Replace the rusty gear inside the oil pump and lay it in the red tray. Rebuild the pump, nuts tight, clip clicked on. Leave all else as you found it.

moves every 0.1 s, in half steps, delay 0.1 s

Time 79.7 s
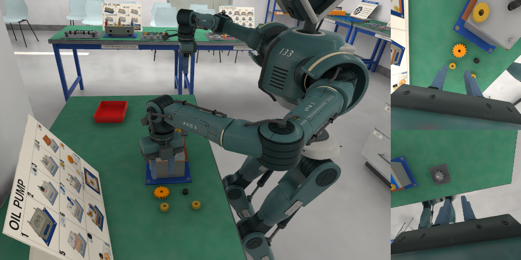C532 R494596530500600500488500599026e534557590 L479630404500600500598500522040e541571359

Re501498502 L485462547500606500500
L485462547498606501500
L486460549498606501500
L486462549500608500500
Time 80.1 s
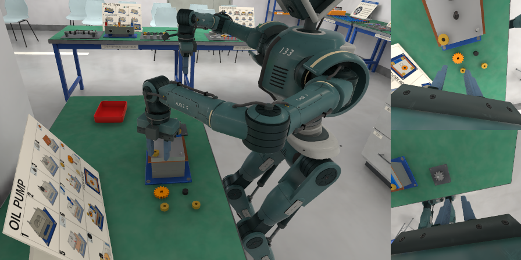C532 R494596530500600500488500599026e534557590 L476621414500600500584500445040e535566366

L485462547500606500500
L486466549498604501500
L488480547498600501500
L488498542498592501500
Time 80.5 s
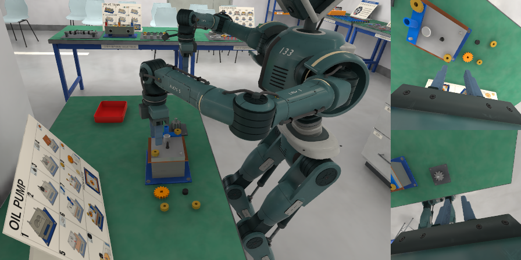C532 R494596530500600500488500599026e534557590 L474615424500600500521500402040e529564373

L491526529500570500500
L493554519500546500500e492518515
L497576508500522500500
L498580504
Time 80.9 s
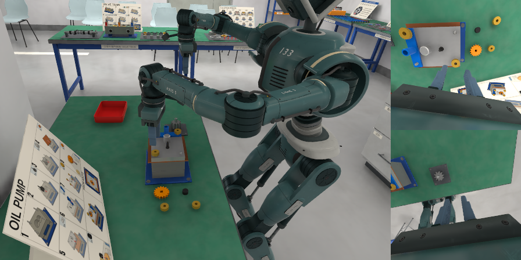C532 R494596530500600500488500599026e534557590 L472625429500600500483500401040e527568377

L500562500
L500538500
L500518500
hold
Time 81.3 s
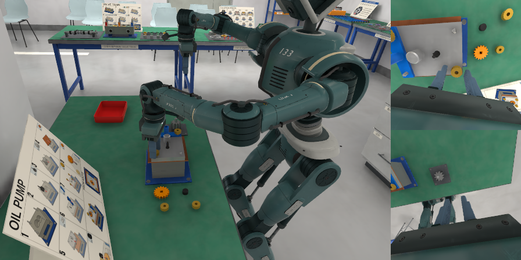C532 R494596530500600500488500599026e534557590 L472634429500600500483500401040e527573378

hold
hold
L500498500500500500460
hold
hold
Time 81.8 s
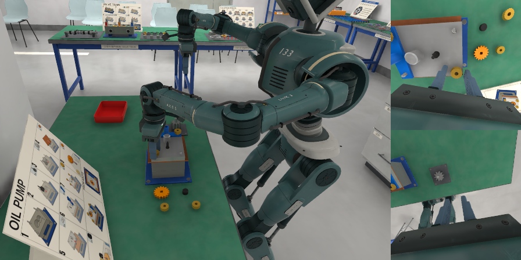C532 R494596530500600500488500599026e534557590 L472634429500600500483500401031e527573378

L500500500
hold
hold
L501500502500494500500
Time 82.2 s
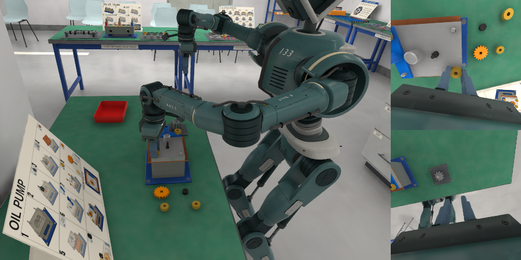C532 R494596530500600500488500599026e534557590 L472634429500600500484500401024e527573378

L501500502500454500500
L501500502500412500500
L501500502500392500500e500498500
L501500502503388500500
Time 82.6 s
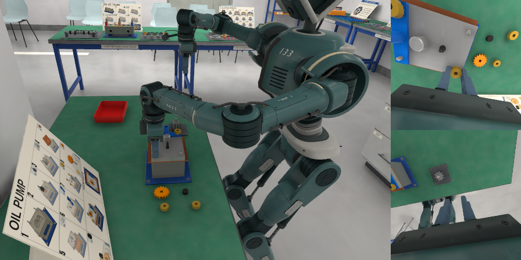C532 R494596530500600500488500599026e534557590 L472634429500600500546500411024e527574378

L501500502503388500500
L500500500503388500500
L500500500503388500500
L500500500503388500500e500504500
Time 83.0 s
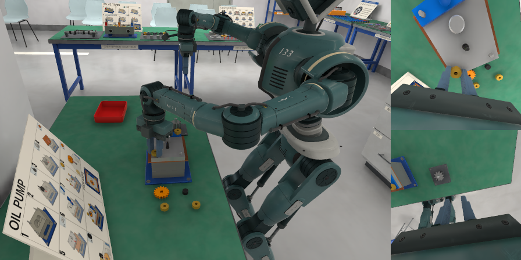C532 R494596530500600500488500599026e534557590 L472634429500600500594500465024e527575378

L500500500503390500500
L500500500503388500500
L500500500500388500500e503502497
L500500500500390500500
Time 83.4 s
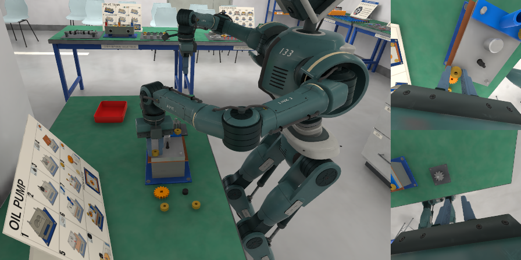C532 R494596530500600500488500599026e534557590 L472634429500600500589500545024e528576378

L500500500502390499500
L500500500503390500500
L500500500503388500500e502504499
L500500500502388499500
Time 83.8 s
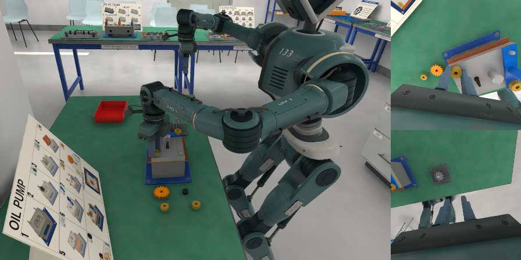C532 R494596530500600500488500599026e534557590 L472634429500600500527500596024e528577378

L500500500502390499500
L500500500503388500500
L500500500503390500500e502506499
L500500500503390500500
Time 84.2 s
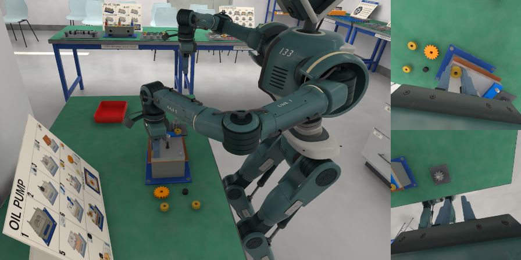C532 R494596530500600500488500599026e534557590 L472634429500600499447501585024e528579378

L500500500503388500500
L500500500503388500500
L500500500501390502500e502504499
L499500498501398502500
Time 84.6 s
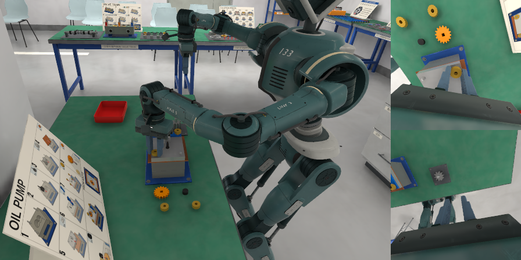C532 R494596530500600500488500599026e534557590 L472634429500600500402501518024e528581379

L499500498501436502500
L499500498501476502500
hold
hold
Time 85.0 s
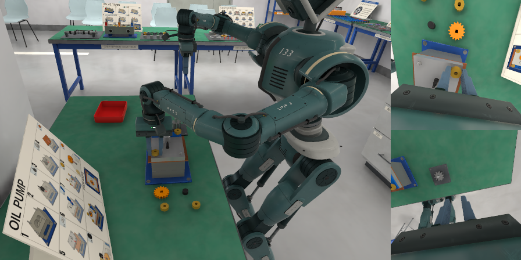C532 R494596530500600500488500599026e534557590 L472634429500600500401500489024e528582379

L499500498500500500510
hold
L500500500
hold
L501500502501508502500
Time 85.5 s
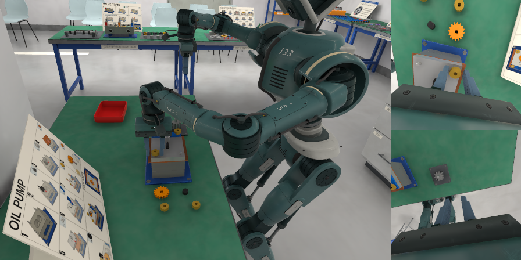C532 R494596530500600500488500599026e534557590 L472634429500600500401500489034e528581379

L500500500500546500500
L500500500498588501500
L500500500498606501500
L500500500500610500500e499484496
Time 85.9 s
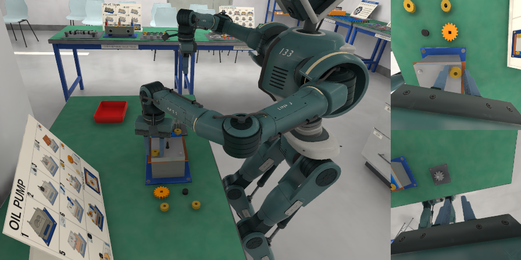C532 R494596530500600500488500599026e534557590 L472634429500600500405500532034e528581378

L500500500500612500500
L499500498498612501500
L500500500497612500500
L500500500497610500500
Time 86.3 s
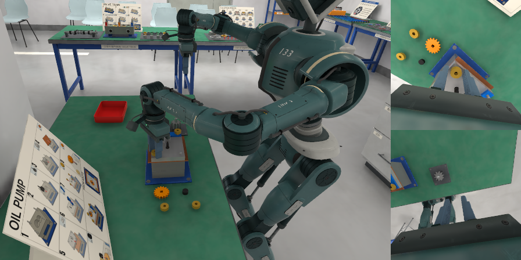C532 R494596530500600500488500599026e534557590 L472634429500600500460500592034e528579378

L500500500500612500500e499490498
L500500500500612500500
L500500500498610501500
L500500500498612501500
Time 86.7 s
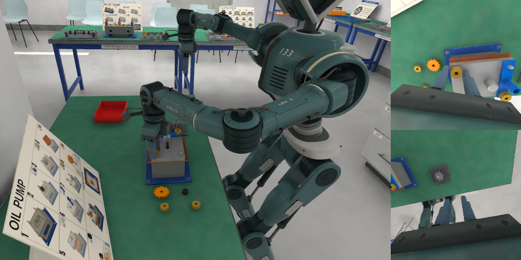C532 R494596530500600500488500599026e534557590 L472634429500600500550500587034e528577378

L500500500499612498500e498490501
L500500500499610498500
L500500500498610501500
L500500500498612501500
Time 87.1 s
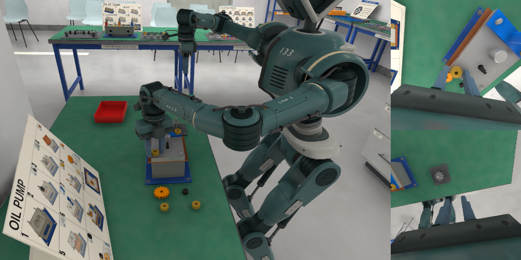C532 R494596530500600500488500599026e534557590 L472634429500600500595500531034e528576378

L500500500500610500500e499490498
L500500500500612500500
L500498500498612501500
L501500502498612501500
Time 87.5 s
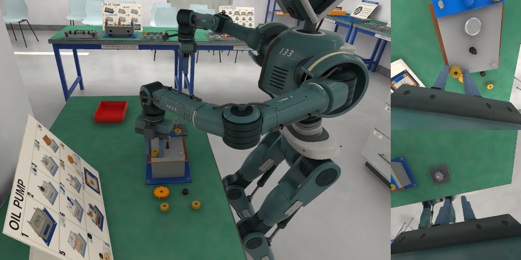C532 R494596530500600500488500599026e534557590 L472634429500600500587500451034e528574378

L500500500498610501500e497494503
L500500500500612500500
L500500500500610500500
L500502500498604501500
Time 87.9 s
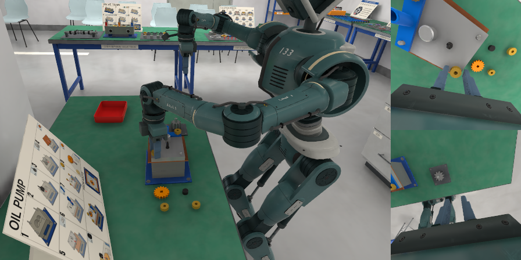C532 R494596530500600500488500599026e534557590 L472634429500600500512500401034e527574378

L500500500498564501500e499490498
L500500500500522500500
L499498498500504500500
hold
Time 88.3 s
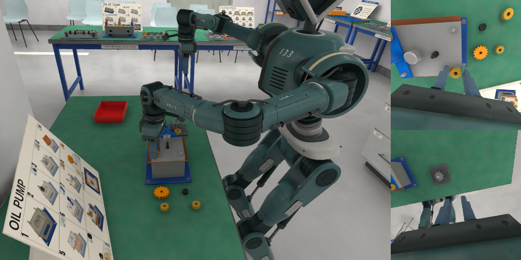C532 R494596530500600500488500599026e534557590 L472634429500600500483500401034e527572377

L500500500
L500500500500500500466
hold
hold
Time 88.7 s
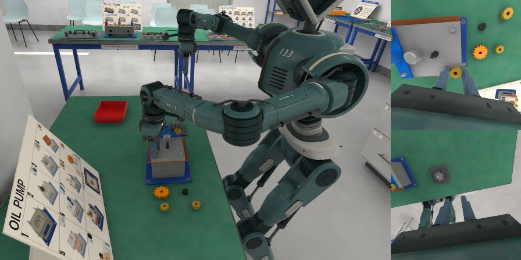C532 R494596530500600500488500599026e534557590 L472634429500600500483500401025e527572377

hold
L500500500500492500500
L500500500500452500500
L500500500500412500500
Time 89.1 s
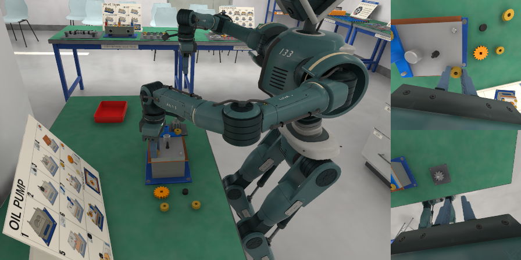C532 R494596530500600500488500599026e534557590 L472634429500600500498500400025e527573378

L499500498502394499500
L499500498502390499500
L499500498502388499500e503498497
L499500498501390502500
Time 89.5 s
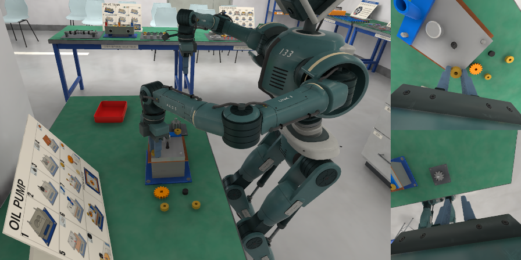C532 R494596530500600500488500599026e534557590 L472634429500600500571500430025e527574378

L499500498501390502500
L499500498501388502500
L499500498503388500500
L499500498503388500500e500504500
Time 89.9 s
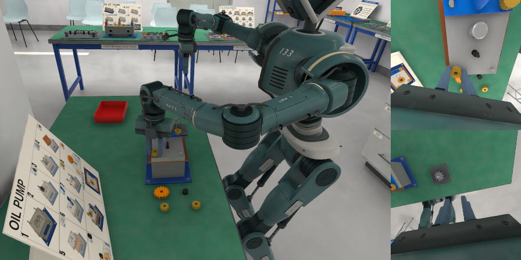C532 R494596530500600500488500599026e534557590 L472634429500600500600500505025e528576378

L499500498501390502500
L499500498500388500500
L499500498500388500500
L499500498500388500500e502502499
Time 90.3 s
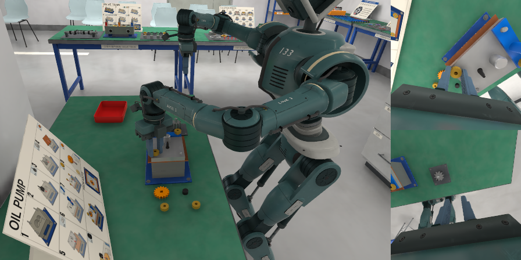C532 R494596530500600500488500599026e534557590 L472634429500600500555500584025e528577378

L499500498503390500500
L500500500503390500500
L500500500503388500500
L500500500503388500500e502504499
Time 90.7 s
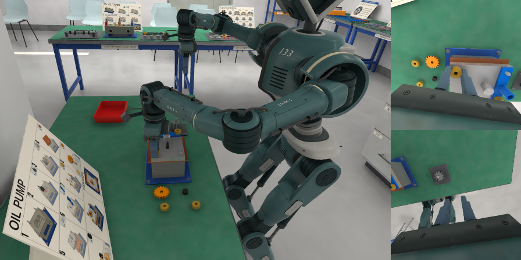C532 R494596530500600500488500599026e534557590 L472634429500600500475500597025e528578378

L500500500503390500500
L499500498503388500500
L499500498503388500500
L499500498501390502500e502506499
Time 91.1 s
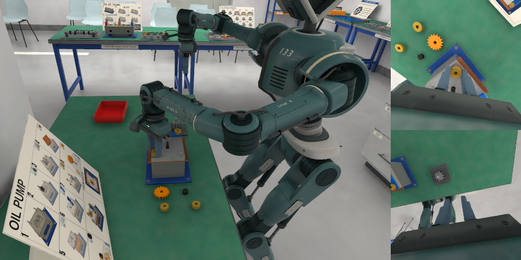C532 R494596530500600500488500599026e534557590 L472634429500600500417501556025e528580379

L500500500501390502500
L500500500501396502500
L499500498501434502500
L499500498501476502500
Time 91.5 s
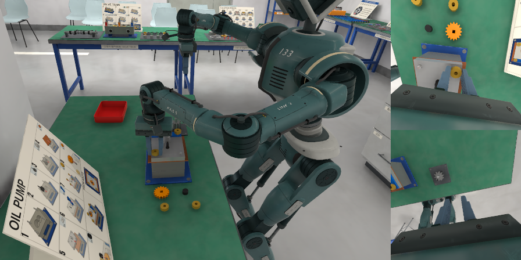C532 R494596530500600500488500599026e534557590 L472634429500600500401500489025e528582379

hold
hold
L499500498500500500510
hold
